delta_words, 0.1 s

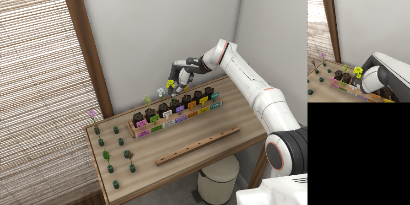R 26 688 790, -42 89 -18, -40 0 92, 0, tips 22 56 176, 23 75 178, 9 64 89, -15 60 80, -31 59 72. Base. Camera 918, -5 68 73, 100 8 0

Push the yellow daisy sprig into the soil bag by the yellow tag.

R right 54 down 1 away 11 tipright 1 open 1t501507498i501494498m500500500r500500500l501500500 B500500500
